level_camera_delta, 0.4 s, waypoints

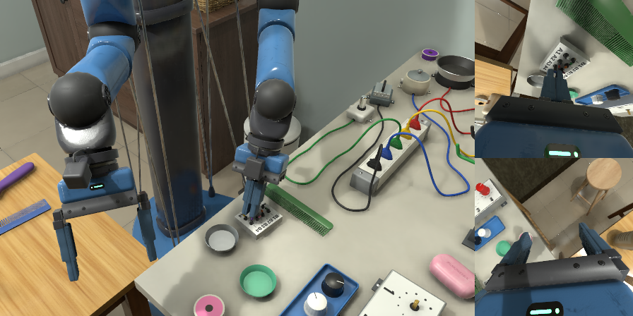R -169 498 352, 17 80 -57, -94 -3 -33, 94. L 32 637 575, -18 91 -38, 91 0 -42, 5. Camera 1479, 0 66 75, 100 -1 0

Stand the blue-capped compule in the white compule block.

R500500500 L500506500500500500501
